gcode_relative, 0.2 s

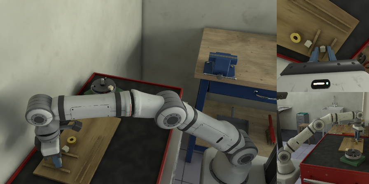R 662 306 30, -1 -1 -100, -52 85 0, 29. Base. Camera 272 709 708, 21 -75 -62, -96 -28 0

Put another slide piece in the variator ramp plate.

G91 G1 X0.1 Y-0.3 Z-0.5 A0.1 B-0.2 C0.0 S29.2
